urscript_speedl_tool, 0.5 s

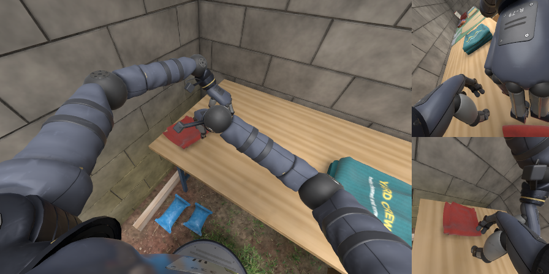R -20 462 420, -4 99 13, -28 -14 95, 36, tips 15 21 124, 24 72 125, 6 73 125, -10 41 66, -21 39 59. L 59 462 502, 0 100 0, -91 0 40, 36, tips 15 -21 124, 24 -72 125, 6 -72 125, -10 -40 66, -22 -39 59. Base. Head 18 50. Camera 1393, 0 77 64, 100 0 0

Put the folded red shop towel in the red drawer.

speedl(in_tool([0.028, 0.024, 0.034, 0.02, 0.01, -0.02]), a=5) # right
rq_move(159) # right
set_thumb([0.000, 0.000, 0.000]) # right
set_index([0.000, 0.000, 0.000]) # right
set_middle([0.000, 0.000, 0.000]) # right
set_ring([0.000, 0.000, 0.000]) # right
set_little([0.000, 0.000, 0.000]) # right
speedl(in_tool([0.003, 0.039, 0.031, -0.05, 0.01, 0.00]), a=5) # left
rq_move(159) # left
set_thumb([0.000, 0.000, 0.000]) # left
set_index([0.000, 0.000, 0.000]) # left
set_middle([0.000, 0.000, 0.000]) # left
set_ring([0.000, 0.000, 0.000]) # left
set_little([0.000, 0.000, 0.000]) # left
set_base([0.000, 0.000, 0.000])
set_head([0.00, 0.00])
